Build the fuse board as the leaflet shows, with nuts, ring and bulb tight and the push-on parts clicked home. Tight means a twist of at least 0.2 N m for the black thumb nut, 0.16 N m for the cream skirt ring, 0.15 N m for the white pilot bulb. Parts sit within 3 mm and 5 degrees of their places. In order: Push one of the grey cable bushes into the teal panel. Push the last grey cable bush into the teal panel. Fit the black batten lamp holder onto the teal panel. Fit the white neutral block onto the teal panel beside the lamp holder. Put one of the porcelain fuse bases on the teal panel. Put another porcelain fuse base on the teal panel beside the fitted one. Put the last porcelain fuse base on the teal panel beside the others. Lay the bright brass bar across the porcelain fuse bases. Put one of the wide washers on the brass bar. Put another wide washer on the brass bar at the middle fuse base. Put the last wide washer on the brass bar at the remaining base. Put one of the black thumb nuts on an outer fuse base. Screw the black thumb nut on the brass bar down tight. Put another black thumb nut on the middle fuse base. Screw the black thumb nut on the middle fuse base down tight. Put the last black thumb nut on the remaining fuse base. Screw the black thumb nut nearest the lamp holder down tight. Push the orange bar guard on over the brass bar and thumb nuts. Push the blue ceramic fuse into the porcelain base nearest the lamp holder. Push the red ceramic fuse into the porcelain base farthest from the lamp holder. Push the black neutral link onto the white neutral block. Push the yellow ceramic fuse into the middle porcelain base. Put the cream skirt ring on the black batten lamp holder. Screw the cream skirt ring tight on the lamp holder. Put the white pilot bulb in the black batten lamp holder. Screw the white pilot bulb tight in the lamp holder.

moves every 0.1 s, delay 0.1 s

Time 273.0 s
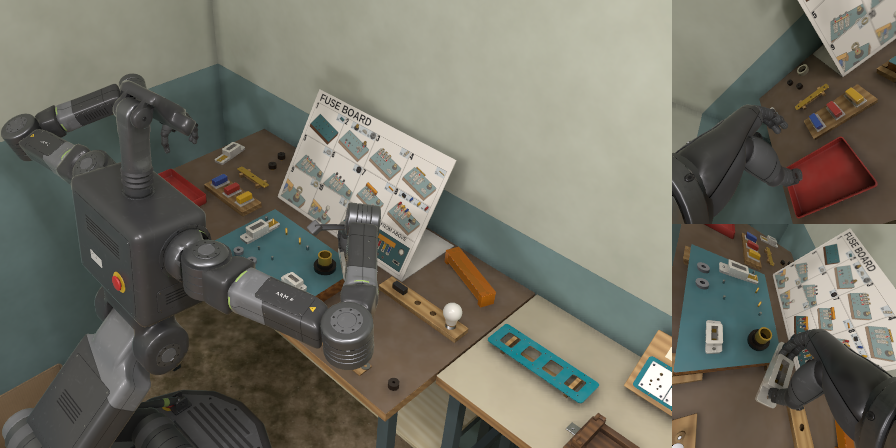C538 R509785583501600500493501600050t515513624i524578625m506578625r490543556l478542551e508745481 L394776696500600500425500433069t515495624i524411626m506411625r490460566l478461559e303751661

R455494538500525501500
R455493538501525500500
R456493538501525500500
R456493538501525500500e513488587
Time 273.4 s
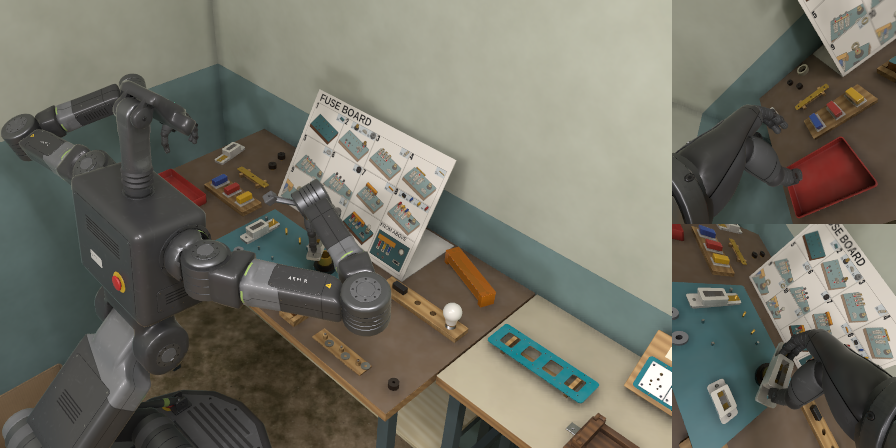C538 R493783597500600499522501597050t515513624i524578625m506578625r490543556l478542551e517744501 L394777696500600500425500433069t515495624i524411626m506411625r490460566l478461559e303751661

R455493538500525500500e503484597
R455493537500525500500e491483599
R458499535500523500500e482490591
R461506531501521500500e475493579
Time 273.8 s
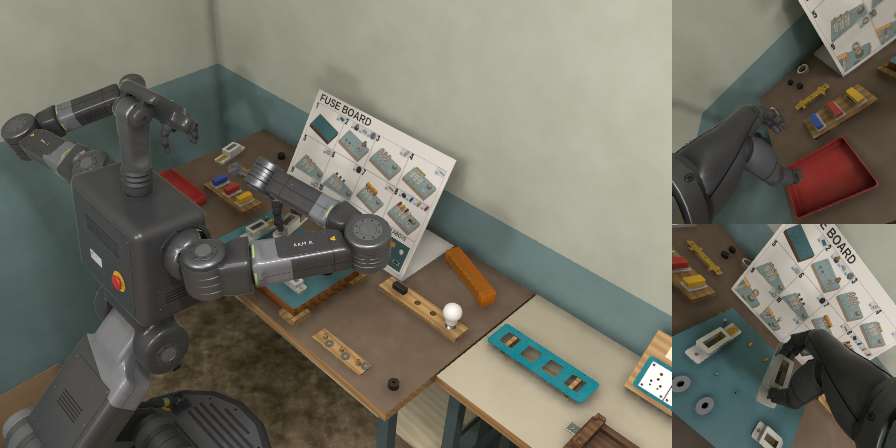C538 R472780615500600499558500581050t515513624i524578625m506578625r490543556l478542551e520739539 L394777696500600500425500433069t515495624i524411626m506411625r490460566l478461559e303750661

R470517524501517500500e475492559
R481528514500511500500e483499536
R491530506500505501500e491508518
R497526501e496513508
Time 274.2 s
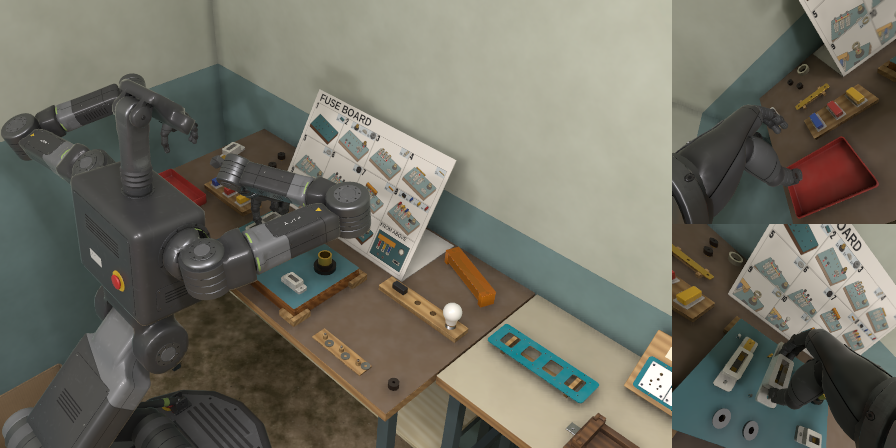C538 R462789624500600499574500568050t515513624i524578625m506578625r490543556l478542551e511737564 L394777696500600500425500433069t515495624i524411626m506411625r490460566l478461559e303750661

R500515500
R500506499
hold
hold
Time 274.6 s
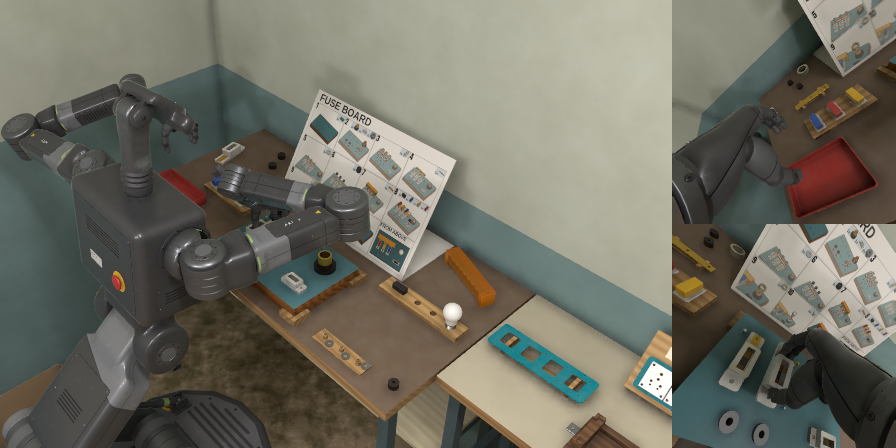C538 R461795624500600500574500567050t515513624i524578625m506578625r490543556l478542551e510740566 L394777696500600500425500434069t515495624i524411626m506411625r490460566l478461559e303751662

hold
hold
Rt503527495
hold
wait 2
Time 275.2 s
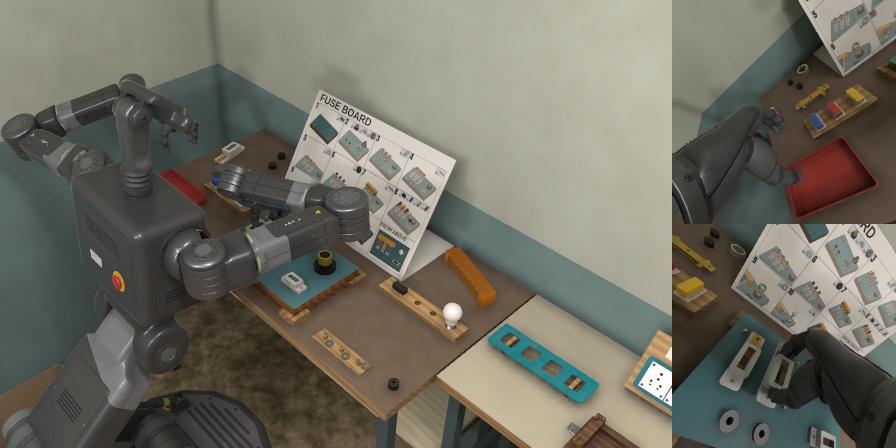C538 R461795624500600500574500567050t515513624i524578625m506578625r490543556l478542551e510740566 L394777696500600500425500433069t515495624i524411626m506411625r490460566l478461559e303751661

hold
R501499499
hold
R501498498
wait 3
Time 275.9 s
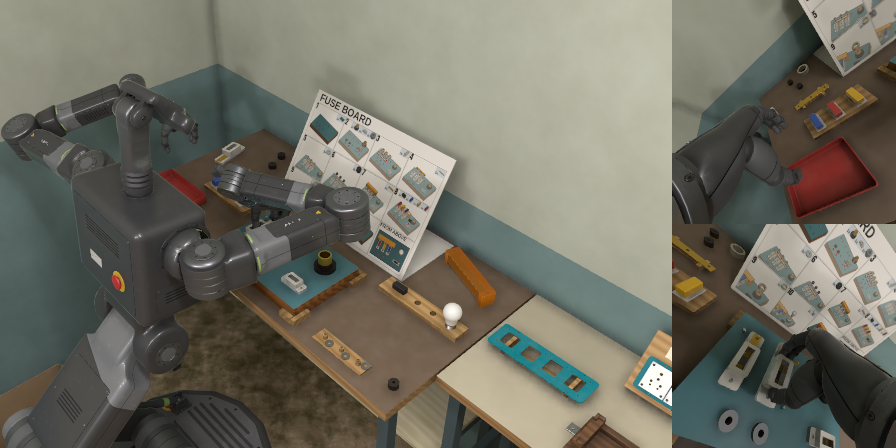C538 R461795624500600500574500567050t515513624i524578625m506578625r490543556l478542551e510740565 L394777696500600500425500433069t515495624i524411626m506411625r490460566l478461559e303751661

R500500500
R500502501
R501503501
R501504501
R501504500
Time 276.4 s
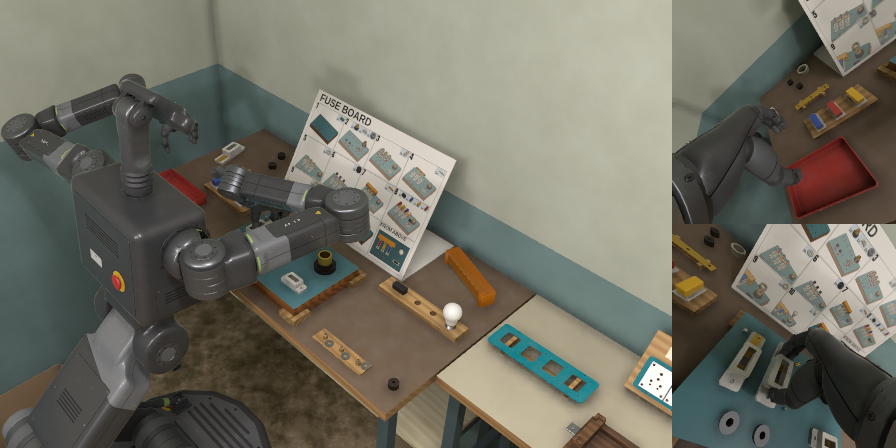C538 R461796624500600500574501568050t515513624i524578625m506578625r490543556l478542551e510741566 L394777696500600500425500433069t515495624i524411626m506411625r490460566l478461559e303751661

R500505500
R501504500
R501505499
R501505499
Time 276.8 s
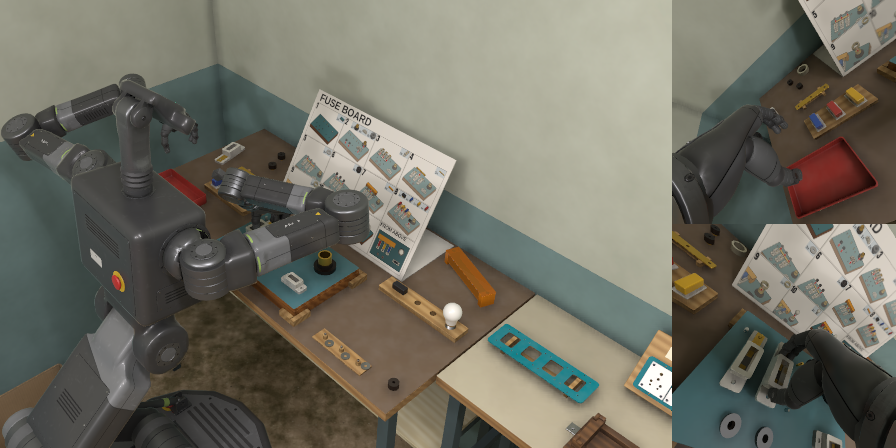C538 R461798625500600500574500568050t515513624i524578625m506578625r490543556l478542551e510742566 L394777696500600500425500433069t515495624i524411626m506411625r490460566l478461559e303751661

R500505499t501527494
R500505499
R500505499
R500505499
